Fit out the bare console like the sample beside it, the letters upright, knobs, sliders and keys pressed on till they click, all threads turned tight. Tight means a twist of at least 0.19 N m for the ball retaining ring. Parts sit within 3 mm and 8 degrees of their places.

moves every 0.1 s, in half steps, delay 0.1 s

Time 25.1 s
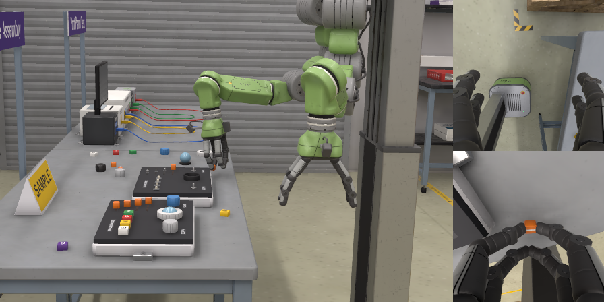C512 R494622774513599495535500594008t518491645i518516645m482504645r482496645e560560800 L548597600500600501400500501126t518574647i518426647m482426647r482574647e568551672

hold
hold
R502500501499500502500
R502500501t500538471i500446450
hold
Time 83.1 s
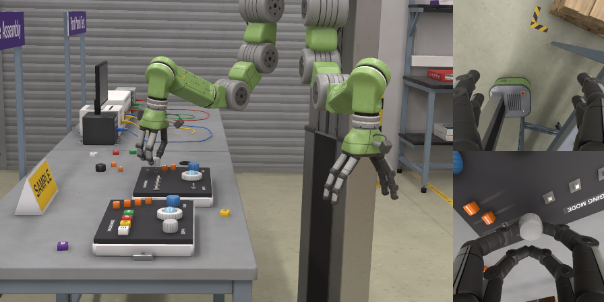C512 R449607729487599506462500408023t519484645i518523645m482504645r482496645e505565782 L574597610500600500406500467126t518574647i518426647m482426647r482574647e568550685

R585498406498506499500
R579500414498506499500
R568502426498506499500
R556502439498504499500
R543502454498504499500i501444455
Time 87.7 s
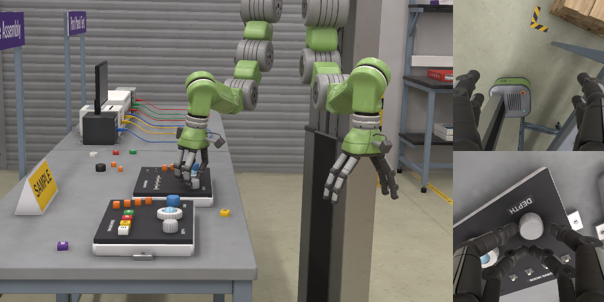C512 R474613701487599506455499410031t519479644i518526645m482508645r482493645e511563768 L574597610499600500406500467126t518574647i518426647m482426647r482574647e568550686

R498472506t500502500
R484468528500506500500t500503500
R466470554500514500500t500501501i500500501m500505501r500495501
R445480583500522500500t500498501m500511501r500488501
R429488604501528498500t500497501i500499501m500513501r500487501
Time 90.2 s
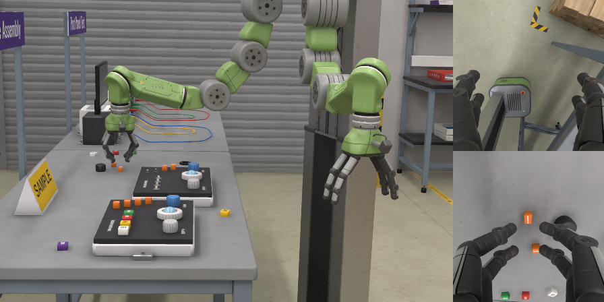C512 R415618788496599513403500474030t518477647i518523647m482523647r482477646e490568801 L574597610499600501406500467126t518574647i518426647m482426647r482574647e568550685

hold
R502512501t500503500i500497500m500497500r500503500
R500526500t500505500i500495500m500495500r500505500
R500530500500502500500t500505500i500495500m500495500
R500522500t500505500i500495500m500495500r500505500
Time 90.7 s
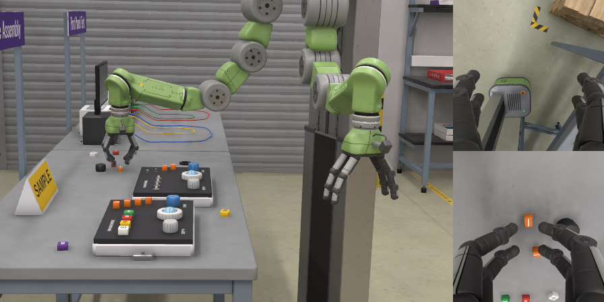C512 R415621788497599514403500474023t518481647i518519647m482520647r482480647e490568800 L574597610500600501406500467126t518574647i518426647m482426647r482574647e568550685

R502512501t500505500i500495500m500495500r500505500
R502506501t500505500i500495500m500495500r500505500
Rt500505500i500495500m500495500r500505500
Rt500505500i500495500m500495500r500505500
Rt500499500i500500499m500495500r500505500
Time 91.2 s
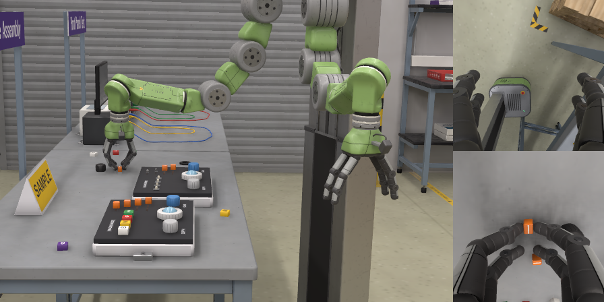C512 R414624788497599514403500475010t518487647i518514647m482513647r482487647e491568800 L574597610500600501406500467126t518574647i518426647m482426647r482574647e568550685

R502500504i500500499m500495500r500505500
Rm500495500r500505500
Rm500495500r500505500
Rt500518492i500475488m500477487r500523487
Rt500534479i500455468m500458465r500542465
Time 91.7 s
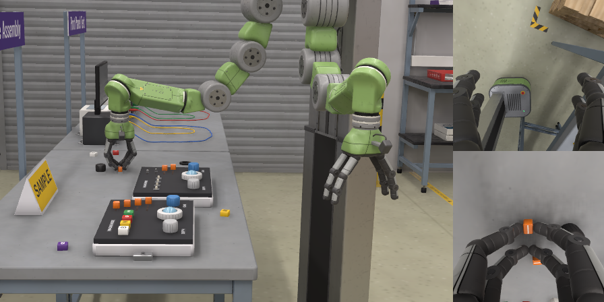C512 R415624788497599514403500475011t518486647i518513646m482506647r482494647e491569801 L574597610500600501406500467126t518574647i518426647m482426647r482574647e568550685

Rt500543466i500447449m500450444r500550444
Rt501541467i500448450m500451446r500549447
Rt501540468m500451448r500549448
R502498501t500539470
R502492501500498500500
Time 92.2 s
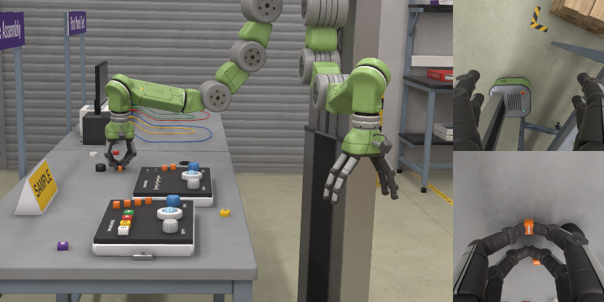C512 R415624788497599514403500475005t519490645i518512645m482504645r482496645e491569801 L574597610500600501406500467126t518574647i518426647m482426647r482574647e568550685

R502482501500492500500
R504470498500486500500
R511454488500472500500
R520442472500456500500
R536444450500442500500
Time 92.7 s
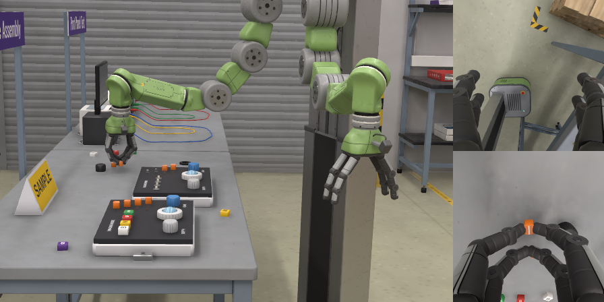C512 R416617786494599513408500461005t518490645i518512645m482504645r482496645e493568800 L574597610500600500406500467126t518574647i518426647m482426647r482574647e568550685

R552454429498434499500
R561470416498430499500
R561482413500430500500
R562492411500430500500
R561498413500430497500
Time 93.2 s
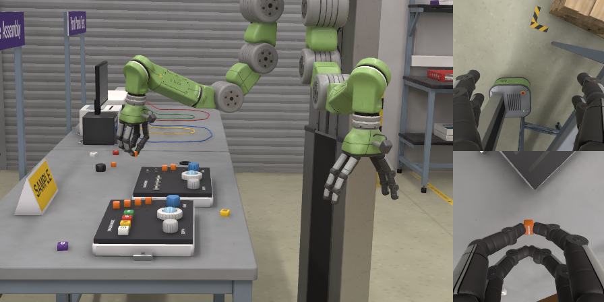C512 R429608766487599508446500416005t518490645i518512645m482504645r482496645e502569796 L574597610500600501406500467126t518574647i518426647m482426647r482574647e568550685

R556502422500436497500
R549502432498444499500
R540502445497454500500
R530502458498464499500
R523504472500476500500i500447449
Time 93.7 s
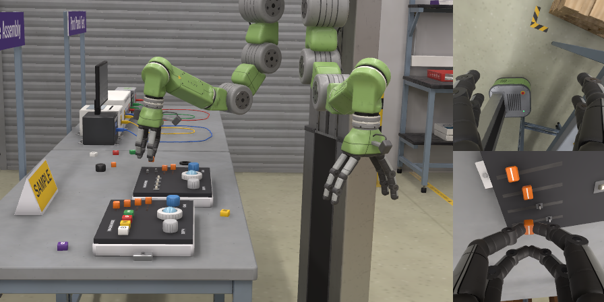C512 R442608747486599501494500400005t518490645i518512645m482504645r482496645e507569794 L574597610500600501406500467126t518574647i518426647m482426647r482574647e568550685

R515504483500486500500
R506504495498492499500
hold
hold
hold
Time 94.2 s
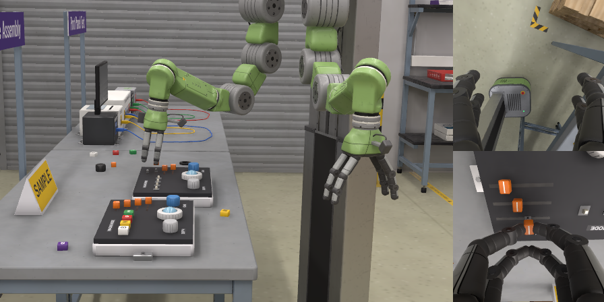C512 R444609744487599499504500400005t518490645i518512645m482504645r482496645e508570793 L574597610500600501406500467126t518574647i518426647m482426647r482574647e568550685

R502508504500504500500
R501518506500508500500
R501522506
R502518504
R500516503
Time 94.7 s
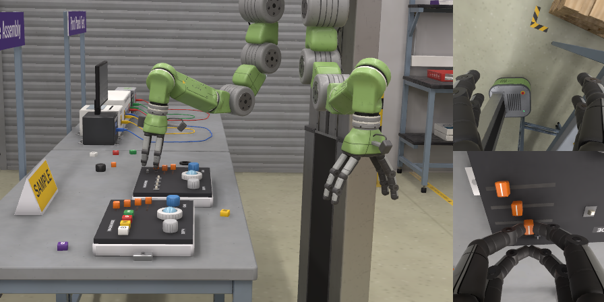C512 R444613744487599500501500400005t518490645i518512645m482504645r482496645e508571794 L574597610500600501406500467126t518574647i518426647m482426647r482574647e568550685

R500516503
R500516503
R503522502
R502528504
R500528503t501540469i500448451
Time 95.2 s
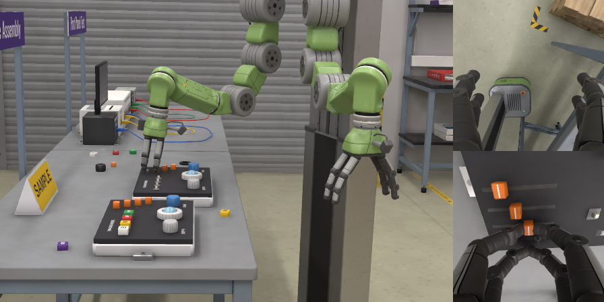C512 R444615744486599499501499400005t518490645i518511644m482504645r482496645e508571794 L574597611499600500406499467126t518574647i518426647m482426647r482574647e568550685

R502520504
R502510504
R502500504
R502492504
R502490504
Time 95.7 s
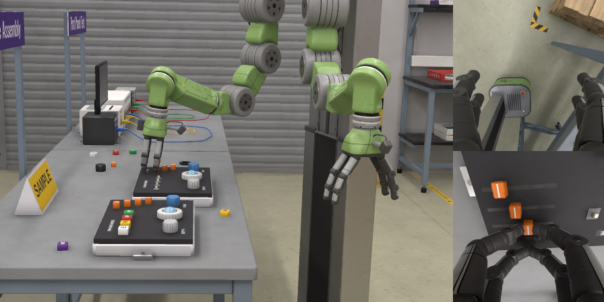C512 R444615744487599500501500400005t518489644i518511644m482504645r482496645e508571794 L574598610500600501406500467126t518574647i518426647m482426647r482574647e568550685

hold
hold
hold
R502494504t500532479i500456466m500458464r500542464
R502496504t500512495i500482492m500483491r500517491
Rt500499500i500499500m500500501r500500501
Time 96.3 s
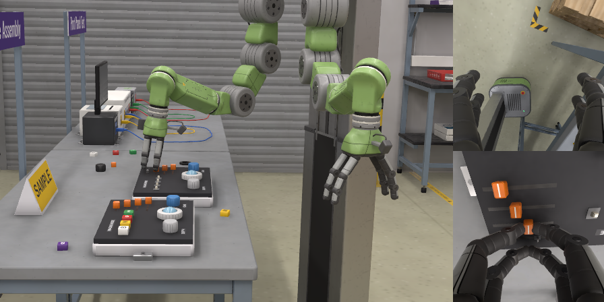C512 R444614744486599500501500400006t518489645i518512645m482505645r482495645e509571794 L574597610500600501406500467126t518574647i518426647m482426647r482574647e568550685

Rt500499500i500501500m500501500r500499500
R502496504t500499499m500501499r500499499
R500492503t500498499i500500499m500501499r500499499
R500480503t500494500i500504499m500506500r500494500
R497472508t500489502i500509500m500514501r500486501
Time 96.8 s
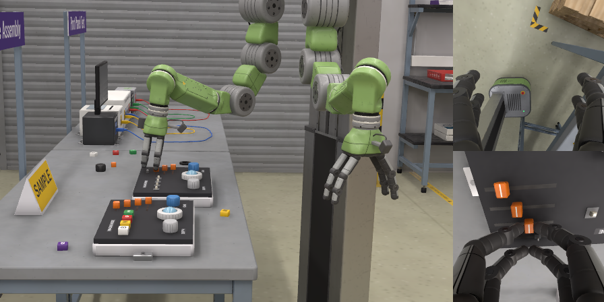C512 R444612744486599500501500400014t518485644i518515646m482509646r482491645e508571794 L574597610500600501406500467126t518574647i518426647m482426647r482574647e568550685

R481476530500496500500t500492502m500514501r500486501
R459486559500492500500i500505501
R438494589500488500500
R427498605500486500500r500498500
R422500611502484501500
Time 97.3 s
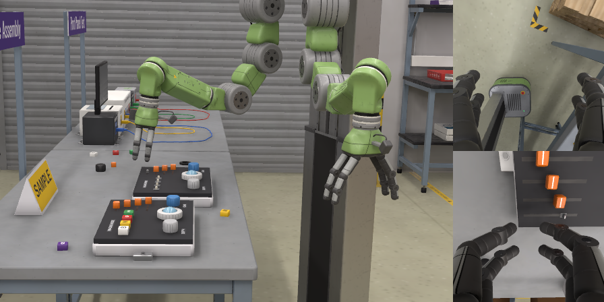C512 R432609760487599498508499400030t518477646i518523646m482522647r482478647e505569798 L574597610499600501406500467126t518574647i518426647m482426647r482574647e568550685

R419500612502484501500
R419502612502484501500
R422504611502486501500
R430512600500486503500
R439518587500488503500
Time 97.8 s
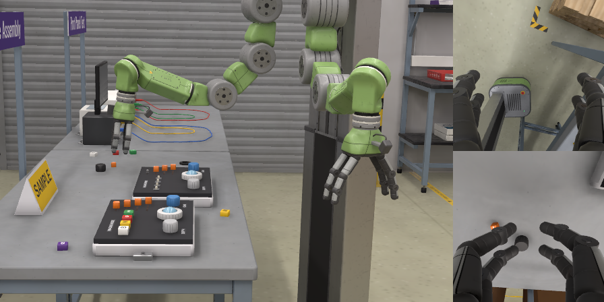C512 R412610788487599496522499403030t518477646i518523647m482523647r482477647e494567804 L574597610499600501406500467126t518574647i518426647m482426647r482574647e568550685

R455526566502490501500
R468530548502492501500
R483530527
R495524511499498502500
R500512503
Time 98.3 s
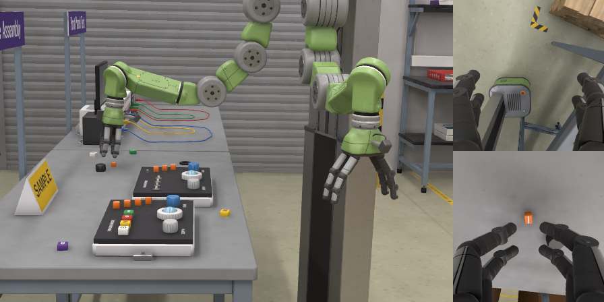C512 R404617798487599496528500404030t518477646i518523647m482523647r482477647e488566808 L574597610500600500406500467126t518574647i518426647m482426647r482574647e568550685

hold
hold
R500514500t500502500i500497500m500497500r500503500
R500528500t500505500i500495500m500495500r500505500
R501530498m500495500
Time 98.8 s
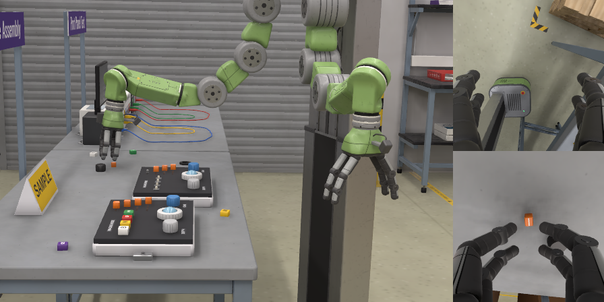C512 R404621798487599496528500404026t518479646i518521647m482520647r482480647e489566808 L574597610500600500406500467126t518574647i518426647m482426647r482574647e568550685

R500520500502500501500t500505500i500495500m500495500r500505500
R502512501t500505500i500495500m500495500r500505500
R502506501t500505500i500495500m500495500r500505500
R502502501t500505500i500495500m500495500r500505500
Rt500505500i500495500m500495500r500505500
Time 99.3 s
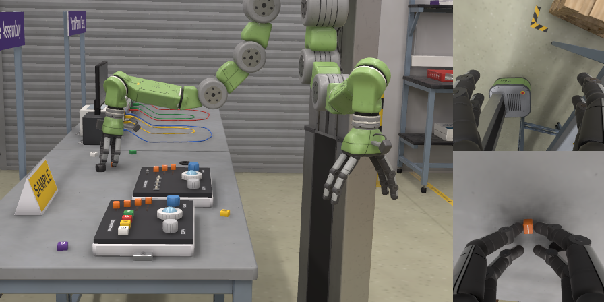C512 R404624798486599496528500404011t518487647i518514647m482513647r482487647e489567808 L574597610500600500406500467126t518574647i518426647m482426647r482574647e568550685

Rt500499500i500499500m500495500r500505500
Rt500499500m500494500r500505500
Rm500494500r500505500
Rt500501500i500498500m500498500r500503500
Rt500518491i500474487m500477486r500523486
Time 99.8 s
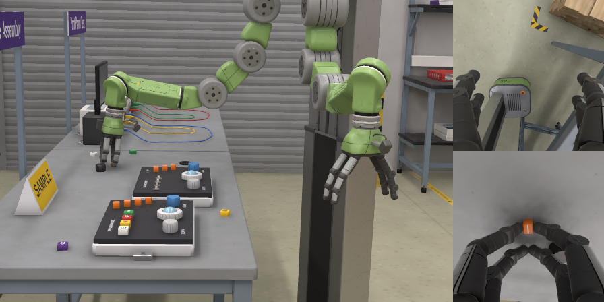C512 R404624798486599496528500404011t518486647i518514647m482507647r482492647e489567808 L574597610500600500406500467126t518574647i518426647m482426647r482574647e568550685

Rt500534479i500455467m500458464r500542465
Rt500542466i500447447m500450445r500550446
Rt500541468i500447449m500451447r500549449
Ri500447449m500451448
R502496501t500539470i500447448
